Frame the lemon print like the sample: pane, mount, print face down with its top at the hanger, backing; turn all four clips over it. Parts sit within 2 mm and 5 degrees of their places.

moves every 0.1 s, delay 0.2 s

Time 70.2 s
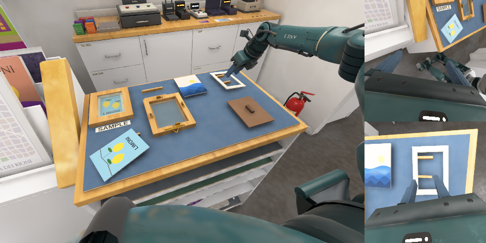C546 R555592422470588537587510548043e585531329 L380563282544581539589464473110e374558200 E480546

R500500500
hold
R501501500
R500508499499500499500
R500515497498500498500
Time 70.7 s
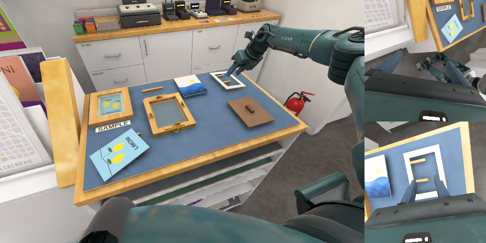C546 R556593423470588538591513540043e584532330 L380563282544581539589464473110e374558200 E480546

R498518497
R499517499
R498513499
R499510499500500500521
hold
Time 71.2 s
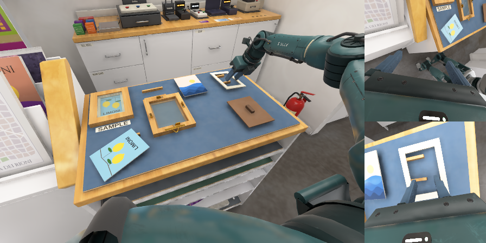C546 R556600423472589536591512540043e583535330 L380563282544581539589464473110e374558200 E480546

hold
hold
hold
hold
hold
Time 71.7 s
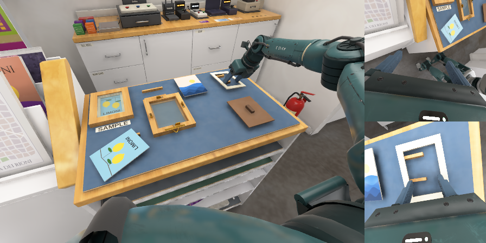C546 R555602422472589536591512540060e583535330 L380563282544581539589464473110e374558200 E480546

hold
R500494500
R498489499
R488485491
R476485480501501500500
R465486470
R458489464502501501500
R454492462501501501500e511487492
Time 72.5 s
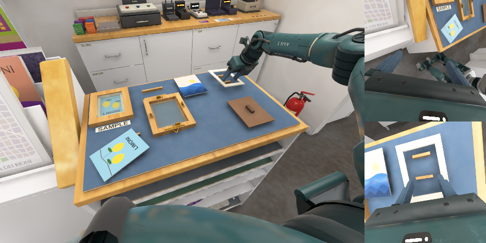C546 R549596417473589537591512539060e589528327 L380563282544581539589464473110e374558200 E480546

R452493461501502500500e506492495
R452494461501502500500
R452494461
R453496461501501501500
R453496461e488496506
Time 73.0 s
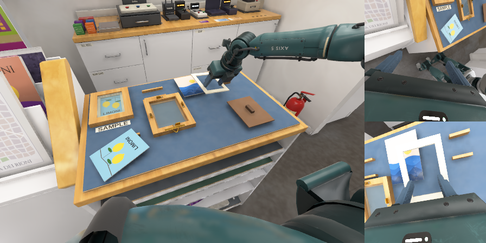C546 R525591397473587541592511537060e591522325 L380563282544581539589464473110e374558200 E480546

R452498460501501500500
R453498461501502500500
R453499461502502500500
R455501463502502501500
R462504469e468496510
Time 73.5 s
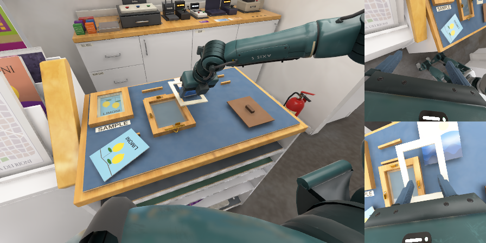C546 R501590376474586544593510536060e581519329 L380563282544581539589464473110e374558200 E480546

R471506476501501500500
R484504486501501500500
hold
hold
hold
